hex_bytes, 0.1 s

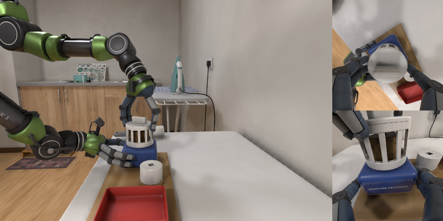R -113 247 589, 95 29 8, 8 0 -100, 99, tips 0 -58 145, 12 58 147, -12 58 147. L -82 153 591, -3 100 2, 85 4 -52, 79, tips 0 49 145, 12 -47 147, -12 -47 147. Base. Camera 1028, 0 19 98, 100 0 0

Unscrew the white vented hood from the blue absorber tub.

80080080080080080055080080080080080080080080080080A7FC80080480D9B15568008138008007ED8008007E2801800800800
